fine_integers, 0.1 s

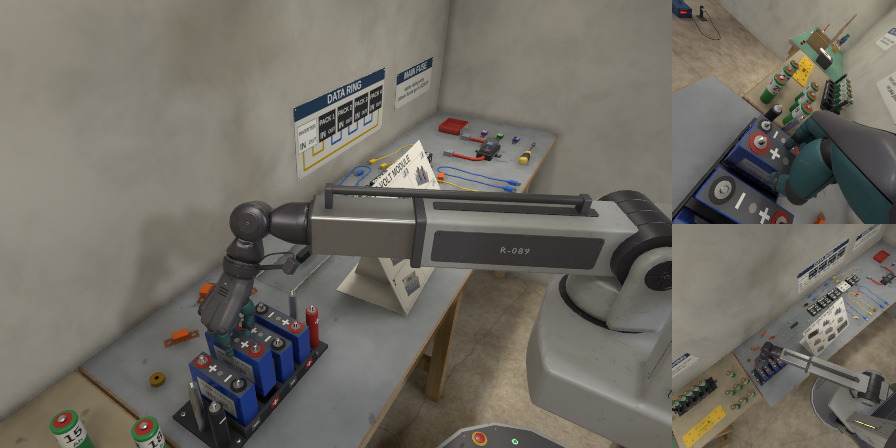R 588 391 142, 0 -11 -99, 2 99 -11, 10, tips 13 26 121, 15 70 123, 7 32 70, -8 29 64, -17 31 57. Base. Camera 138 752 762, 46 -70 -55, -84 -55 0
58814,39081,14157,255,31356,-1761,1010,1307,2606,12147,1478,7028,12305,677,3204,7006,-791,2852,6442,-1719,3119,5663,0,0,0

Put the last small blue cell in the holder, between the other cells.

58743,38883,13300,481,31353,-1764,0,1914,6667,9972,2468,2095,10001,670,3197,6982,-805,2854,6320,-1674,3131,5732,28,-19,0
